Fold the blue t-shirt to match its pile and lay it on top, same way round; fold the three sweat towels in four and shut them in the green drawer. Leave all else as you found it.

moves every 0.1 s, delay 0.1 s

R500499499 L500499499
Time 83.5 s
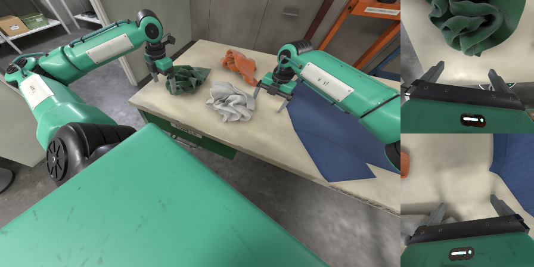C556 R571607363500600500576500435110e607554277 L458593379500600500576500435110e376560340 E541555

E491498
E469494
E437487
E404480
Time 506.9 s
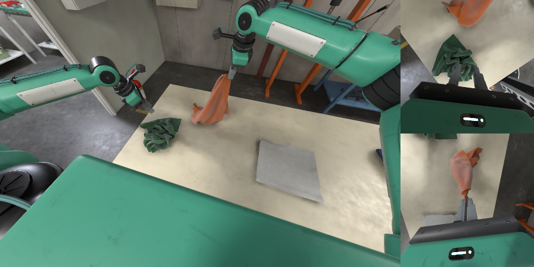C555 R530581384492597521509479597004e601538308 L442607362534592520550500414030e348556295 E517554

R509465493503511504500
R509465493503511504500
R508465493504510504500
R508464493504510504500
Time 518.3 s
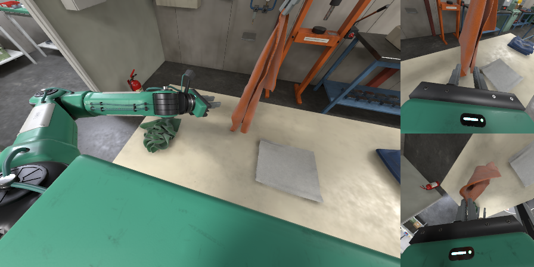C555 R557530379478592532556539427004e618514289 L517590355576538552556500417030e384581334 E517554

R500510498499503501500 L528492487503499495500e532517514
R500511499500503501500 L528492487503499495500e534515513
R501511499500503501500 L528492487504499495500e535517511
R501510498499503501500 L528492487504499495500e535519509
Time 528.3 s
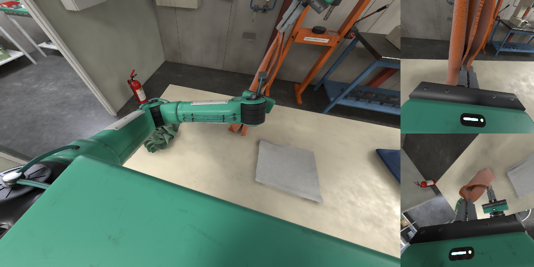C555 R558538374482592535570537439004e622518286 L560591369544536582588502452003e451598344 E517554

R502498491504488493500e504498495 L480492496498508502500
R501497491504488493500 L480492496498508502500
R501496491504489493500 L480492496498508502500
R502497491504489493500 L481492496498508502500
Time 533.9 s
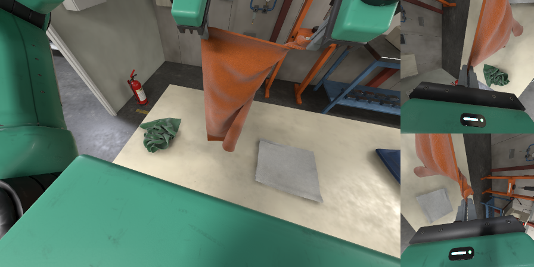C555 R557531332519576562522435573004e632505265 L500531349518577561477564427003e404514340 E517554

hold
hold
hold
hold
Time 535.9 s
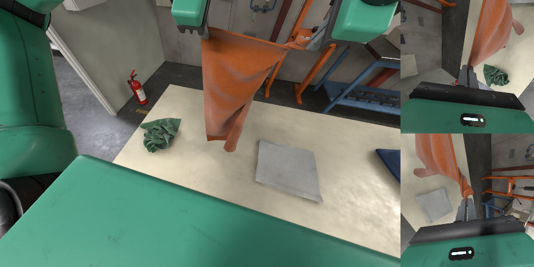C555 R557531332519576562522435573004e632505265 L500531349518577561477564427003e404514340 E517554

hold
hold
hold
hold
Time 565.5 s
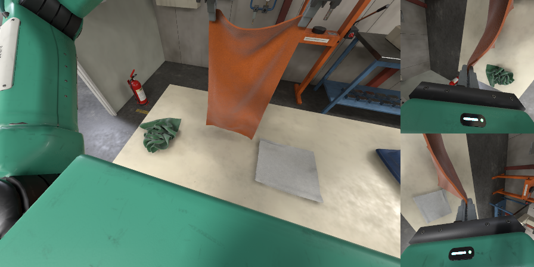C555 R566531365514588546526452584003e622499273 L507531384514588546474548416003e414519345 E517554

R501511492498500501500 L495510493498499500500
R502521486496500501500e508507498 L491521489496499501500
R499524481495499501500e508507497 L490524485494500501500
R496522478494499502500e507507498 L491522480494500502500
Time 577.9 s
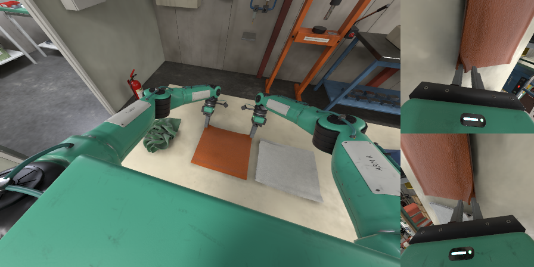C555 R573666363484584449525554581020e597579307 L507665384484584448476446420020e455587348 E517554

hold
hold
R501491503507500497500e508486501 L501490503507500498500
R503482507513500495500 L502482507514500496500
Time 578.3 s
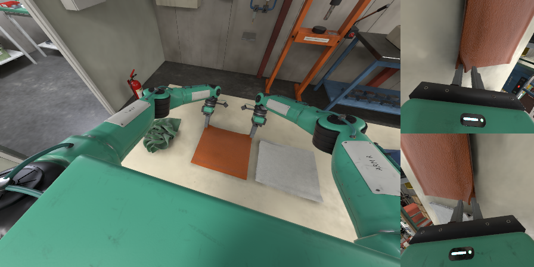C555 R573666363484584449525554581020e597579307 L507665384484584448476446420020e455587348 E517554

R503476506515500495500 L501477507516500495500
R502477503515500496500 L501477505515500495500
R502475500514500496500 L501475503513500495500e474480505
R501474496512500496500 L499475499511500496500e477481504
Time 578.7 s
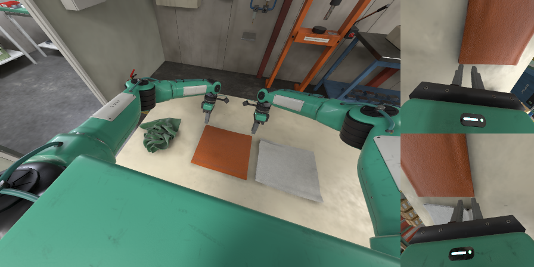C555 R574657366490594468528533590020e610566304 L507657387490594468473467410020e440579352 E517554

R500473494511500497500 L498474496511500496500e477481503
R499473493511500497500 L497475496511500496500e477484501
R500474493511500496500 L497474496511500497500
R500475494510500497500e512477489 L498475496510500497500
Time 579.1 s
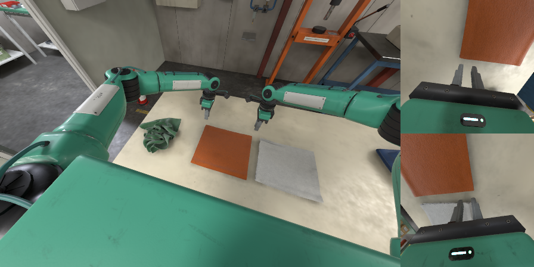C555 R574646364495599486529515594020e620554298 L507646387496599485471485405020e428570353 E517554

R500484496506500499500 L499485498506500498500
R500494498 L499495499
hold
hold
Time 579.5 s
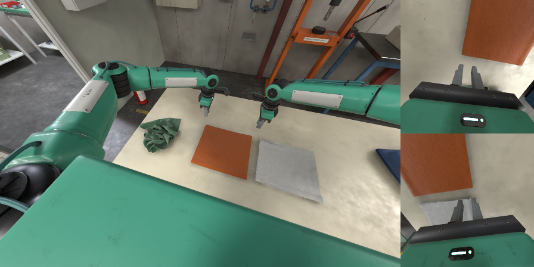C555 R574639363498600496529505595020e624547294 L506639386498600495471495404020e423566353 E517554

L500499499
hold
hold
hold
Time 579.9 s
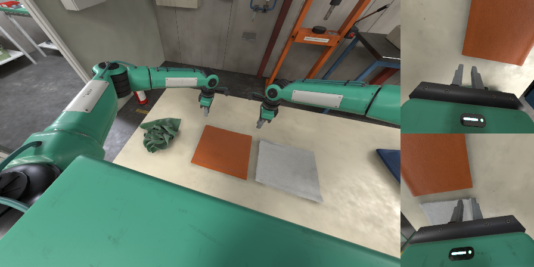C555 R574640363498600495529505595020e624547294 L506640386498600495471495404020e423566353 E517554

R500499499
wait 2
B500503500
B500511500
B499523500
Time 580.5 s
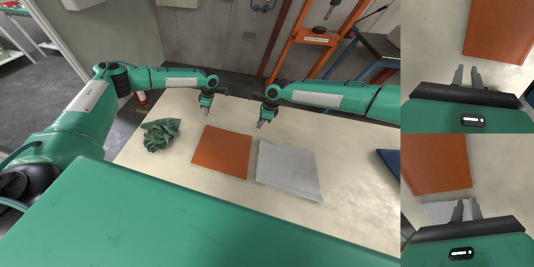C555 R574639363498600495529505595020e623547294 L506640386498600495471495404020e422566353 E517554

R496498500500500499500 L496500500500500499500 B499535500
B499545500
B499554499
B499559499
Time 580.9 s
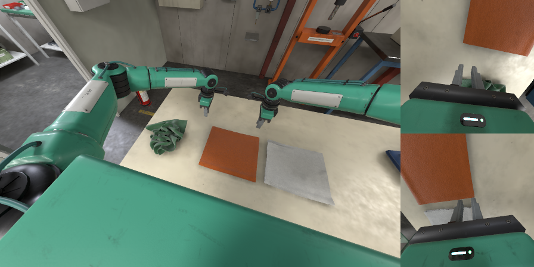C555 R574639363498600495529505595020e622547295 L505640386498600495471495404020e421566353 E517554

B499562499
B499563500
B498562500
B498558500
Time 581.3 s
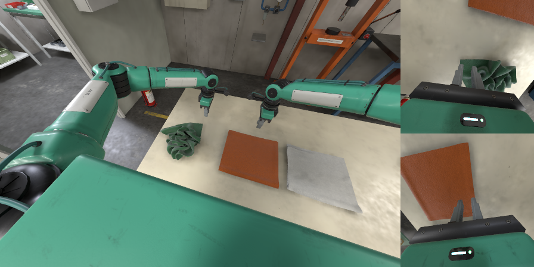C555 R574639363499600495530505595020e624547294 L506640386499600495471495404020e422566353 E517554

R500499498 B499552500
B500543500
B499533499
B499522500
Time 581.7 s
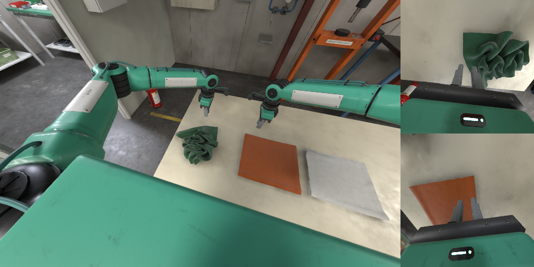C555 R575639363499600495529505595020e625547294 L507640386499600495471495404020e424566353 E517554

B500510500
hold
hold
hold
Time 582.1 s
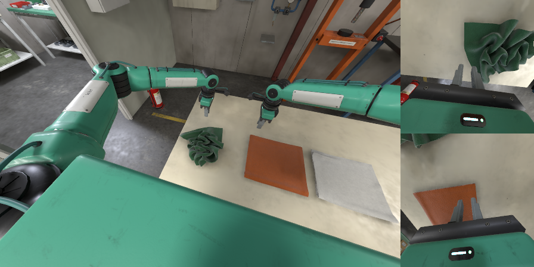C555 R575639362499600495530505595020e625547294 L507640386499600495471495404020e423566353 E517554

hold
L498499499
hold
hold
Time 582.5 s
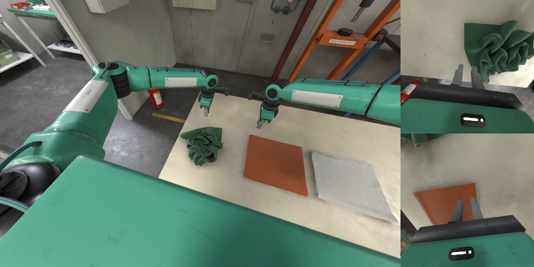C555 R574639363499600495529505595020e624547294 L506640386499600495471495404020e422566353 E517554

hold
R488502504501499500520 L489500495501494500522
R476504509501498500500 L478501492502487500500
R471504511501497499500 L473502491502485500500
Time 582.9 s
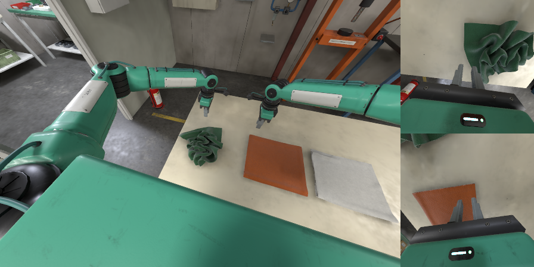C555 R572640364498600496529504596032e622547295 L504640385499600496474495403030e420566352 E517554

R471504511502497499500e477505517 L473502491501485500500
R472505510502497500500e477504516 L474502491501485500500
R473505510502497500500 L475501491502485500500
R473505510502497500500 L476501491502485500500
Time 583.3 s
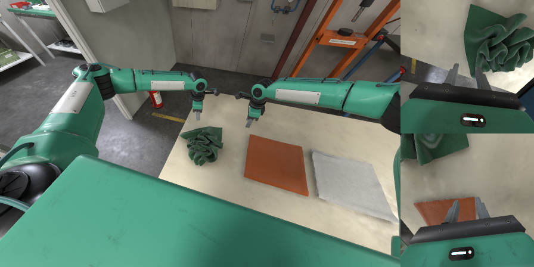C555 R560642368499600498525503597040e614549302 L493641381500600498497498400042e408566349 E517554

R473506510502498500500 L476502491501485500500e479497492
R474509509500498500500 L479506489500486500500e484500493
R476513507499498500500 L484509488500488500500
R477516507499498500500 L486512487500489500500
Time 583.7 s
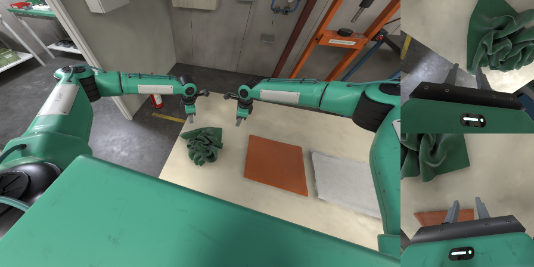C555 R548646373500600499521501598040e604553308 L483643378500600500520500402042e398566345 E517554

R477517507498499500500 L487512487500489501500
R477516506498499501500 L486511487500488501500
R477516506498499501500 L486511486500488500500
R477516506498499500500e468517508 L486512486500489500500
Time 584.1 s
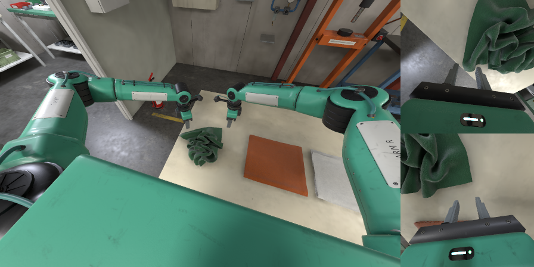C555 R538654377499600496519504598040e593561312 L477649372500600500537500407042e392569342 E517554

R478515506499498500500 L488511488500490500500
R487508504500499501500 L493506492500494500500
L498501496500498500500
hold
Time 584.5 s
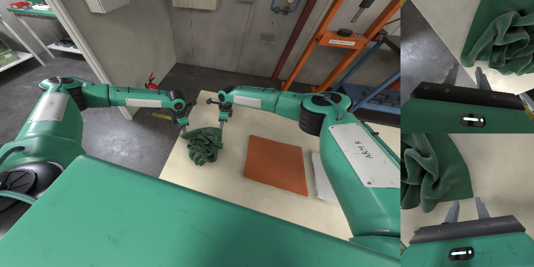C555 R529660379499600493517507598040e582567315 L472654368500600500550500413042e388571338 E517554

R502498499500500500500 L502498499
hold
hold
R500499498
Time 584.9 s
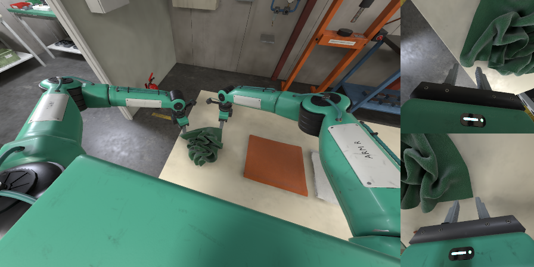C555 R529660380499600493517507598040e582567315 L471654368500600500550500413042e387571339 E517554

hold
L501499499
R501499499 L502499499
hold
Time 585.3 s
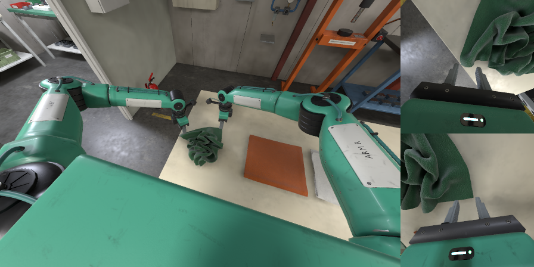C555 R529660380499600493517507598040e582567315 L472654368500600500550500413042e388571339 E517554

L501499499
hold
hold
R501504498 L499506499499494500500
R501509499501500500500 L497514500499487499500
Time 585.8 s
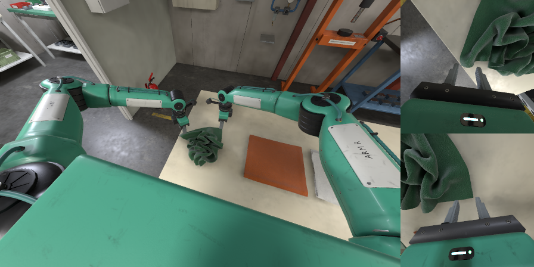C555 R529660380499600493517507598040e582567315 L472654368500600500550500413042e388571339 E517554

R500512499 L497517500499485499500
R500511498501500500500 L497517500498486499500
R500511498 L497517500498486498500e501507499
R501510499501500500500 L497515500499487498500
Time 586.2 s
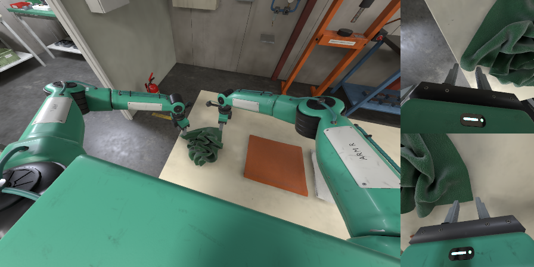C555 R529665380499600494517506598040e581571315 L470661369502600498567497426042e388575338 E517554

L498508500500492499500
R501501498 L500502499500497500500
hold
hold
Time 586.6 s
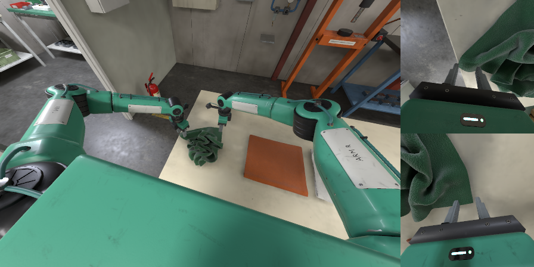C555 R529668380499600495517505598040e581572314 L470666369504600497576495435042e387576337 E517554

hold
hold
hold
R501499499
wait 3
R501501499 L500502499
R501503499 L500504499
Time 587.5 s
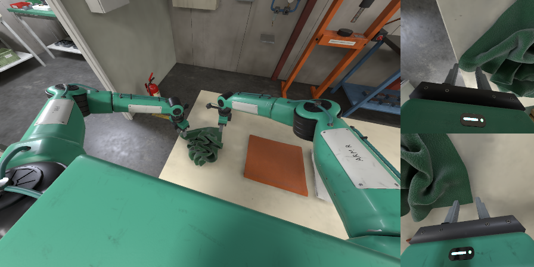C555 R529668380499600495517505598040e580573314 L470666369504600497576495435042e387576337 E517554

R500504499 L501505498
R500503499 L501505499
R501503498 L500506499
R501503498 L500506499
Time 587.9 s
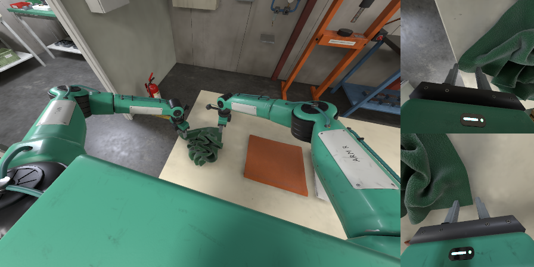C555 R529670380499600495517506598040e580574314 L470668369504600497576495435042e388578337 E517554

R501504499 L501505498
R501504499 L501505498
L500503499
hold
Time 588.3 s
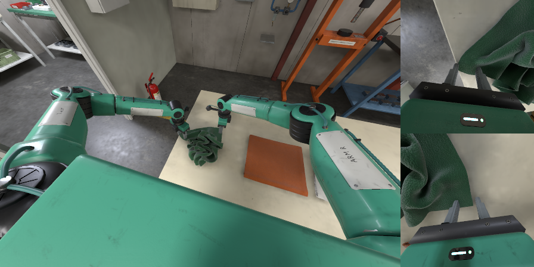C555 R529672380499600495517506598040e579576314 L470670369504600497576495435042e389579337 E517554

hold
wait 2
R500500499501500500497 L500502498499500500497
R500501498
L501501498500500500497
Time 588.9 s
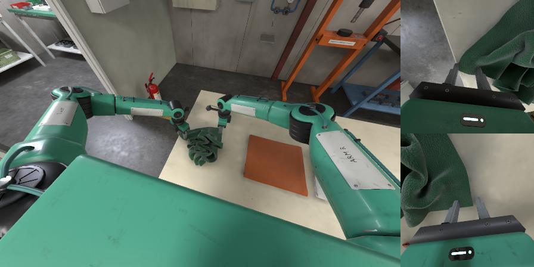C555 R529672380499600495517505598039e579576314 L470670369504600497576495435039e389579338 E517554

R500501497500500500497 L502501497
L502501497499500500497
R501501497500500500497 L502501497
R501501497 L502501497500500500497
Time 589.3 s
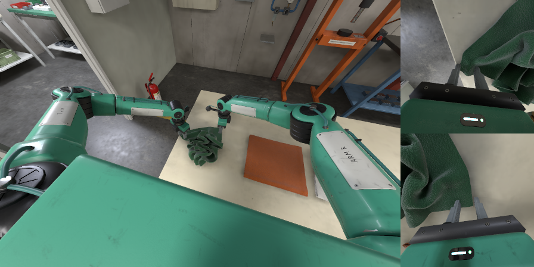C555 R529672380499600495517505598034e579576314 L470670369503600497576495435033e389579338 E517554

R501501497500500500497 L502501497
R500501497e496498501 L502501497500500500497
R500501497500500500497e496499501 L502501497
R500501497 L502501497499500500497
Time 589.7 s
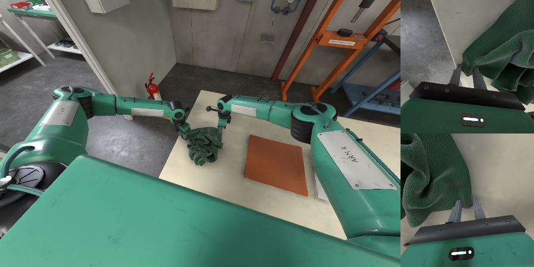C555 R529672379499600495517505598027e580575315 L471670369503600498576496435028e389579338 E517554

R501501497501500500497 L502501496
R500501496 L502501497500500500497
R500501496500500500497 L502501497
L502501497500500500497
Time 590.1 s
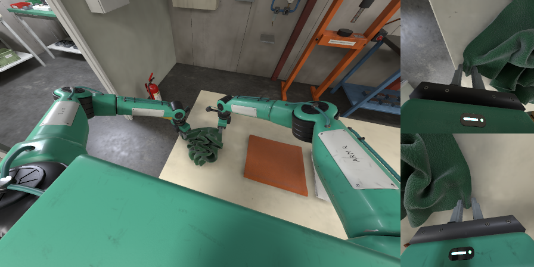C555 R529672378499600495517505598021e580574315 L471670368503600497576496435022e389579338 E517554

R500501497500500500497 L502501497
L502501497499500500497
R501501497500499500497 L502501497
R500501496 L502501497500500500497
